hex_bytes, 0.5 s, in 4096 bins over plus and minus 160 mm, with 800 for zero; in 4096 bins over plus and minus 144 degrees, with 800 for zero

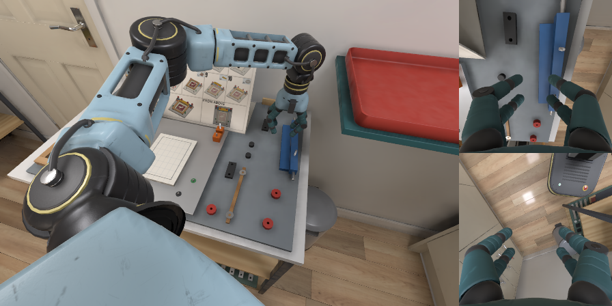R 428 378 -120, 0 100 0, -77 0 64, 70, tips 19 -43 131, 19 43 131, -19 43 131, -19 -43 131. L 164 428 460, -1 100 0, 97 1 -23, 38, tips 19 27 131, 19 -27 131, -19 -27 131, -19 27 131. Base. Head 47 50. Camera 530, 0 77 64, 100 0 0

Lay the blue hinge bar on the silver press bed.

8007FB8028008008005FC80080080080080080080080080080080080080291994D800800800A99800800800800800800800800800800800800800800800800800
